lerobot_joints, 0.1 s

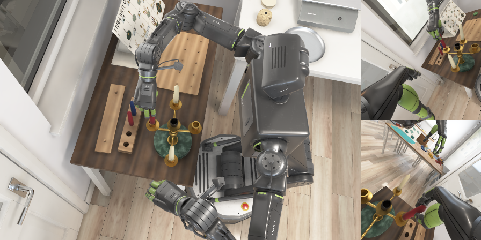R joints 90 32 -71 99 106 -71 -18, 438 -7 316, -1 5 -100, 7 100 5, 9, tips 15 34 124, 25 59 126, 6 57 125, -10 43 56, -22 42 51. L joints 71 79 -27 115 108 -94 0, 361 324 399, 0 0 -100, -76 64 0, 96, tips 15 12 123, 21 -106 124, 4 -106 125, -13 -107 122, -28 -104 102. Torso joints 406. Base. Camera 382 533 1448, -4 -41 -91, -100 -1 5
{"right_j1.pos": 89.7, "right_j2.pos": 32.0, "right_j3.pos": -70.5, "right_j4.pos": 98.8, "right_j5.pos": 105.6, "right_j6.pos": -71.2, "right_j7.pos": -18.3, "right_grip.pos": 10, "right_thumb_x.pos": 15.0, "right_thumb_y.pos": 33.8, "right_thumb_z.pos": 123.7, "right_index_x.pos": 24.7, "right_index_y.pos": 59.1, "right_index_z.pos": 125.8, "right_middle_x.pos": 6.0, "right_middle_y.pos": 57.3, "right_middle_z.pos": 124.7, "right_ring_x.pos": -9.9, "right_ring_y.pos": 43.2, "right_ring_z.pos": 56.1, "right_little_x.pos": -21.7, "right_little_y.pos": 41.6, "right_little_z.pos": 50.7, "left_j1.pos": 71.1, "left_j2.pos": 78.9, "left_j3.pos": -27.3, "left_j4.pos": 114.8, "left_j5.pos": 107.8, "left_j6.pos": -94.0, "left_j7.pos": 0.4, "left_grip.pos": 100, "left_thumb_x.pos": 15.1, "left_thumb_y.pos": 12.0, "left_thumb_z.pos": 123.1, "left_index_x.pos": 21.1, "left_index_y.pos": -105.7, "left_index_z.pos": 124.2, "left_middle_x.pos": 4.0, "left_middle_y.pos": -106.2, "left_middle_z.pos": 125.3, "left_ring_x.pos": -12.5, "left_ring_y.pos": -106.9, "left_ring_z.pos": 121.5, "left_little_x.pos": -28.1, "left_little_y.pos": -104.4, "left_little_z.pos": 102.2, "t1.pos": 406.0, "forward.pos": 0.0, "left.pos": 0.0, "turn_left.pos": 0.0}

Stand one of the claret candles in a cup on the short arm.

{"right_j1.pos": 89.5, "right_j2.pos": 32.0, "right_j3.pos": -70.6, "right_j4.pos": 98.9, "right_j5.pos": 105.5, "right_j6.pos": -71.2, "right_j7.pos": -18.4, "right_grip.pos": 0, "right_thumb_x.pos": 16.7, "right_thumb_y.pos": 45.0, "right_thumb_z.pos": 119.9, "right_index_x.pos": 22.6, "right_index_y.pos": 50.9, "right_index_z.pos": 123.2, "right_middle_x.pos": 5.8, "right_middle_y.pos": 54.2, "right_middle_z.pos": 122.6, "right_ring_x.pos": -10.2, "right_ring_y.pos": 42.6, "right_ring_z.pos": 55.8, "right_little_x.pos": -21.4, "right_little_y.pos": 41.6, "right_little_z.pos": 50.6, "left_j1.pos": 71.1, "left_j2.pos": 78.9, "left_j3.pos": -27.3, "left_j4.pos": 114.8, "left_j5.pos": 107.7, "left_j6.pos": -94.0, "left_j7.pos": 0.4, "left_grip.pos": 100, "left_thumb_x.pos": 15.0, "left_thumb_y.pos": 12.0, "left_thumb_z.pos": 123.1, "left_index_x.pos": 21.1, "left_index_y.pos": -105.6, "left_index_z.pos": 124.2, "left_middle_x.pos": 4.0, "left_middle_y.pos": -106.2, "left_middle_z.pos": 125.3, "left_ring_x.pos": -12.6, "left_ring_y.pos": -106.9, "left_ring_z.pos": 121.5, "left_little_x.pos": -28.1, "left_little_y.pos": -104.4, "left_little_z.pos": 102.2, "t1.pos": 406.0, "forward.pos": 0.0, "left.pos": 0.0, "turn_left.pos": 0.0}
